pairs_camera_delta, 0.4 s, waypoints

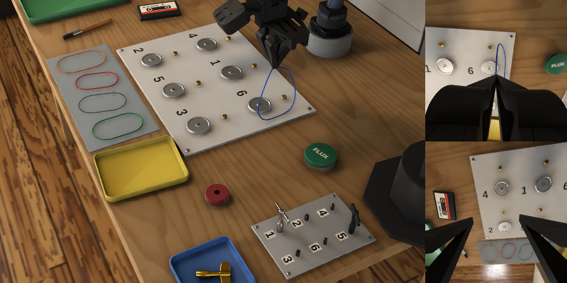R -56 -321 1165, -1 71 70, 40 65 -65, 66. L 111 -142 1026, 1 73 68, 44 61 -66, 0. Camera 708, -2 -73 -68

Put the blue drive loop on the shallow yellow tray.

R: rotation rx=-0.1 ry=-0.1 rz=+0.0 | L: position x=-30 y=-16 z=-53 rotation rx=+0.5 ry=+0.9 rz=+1.3
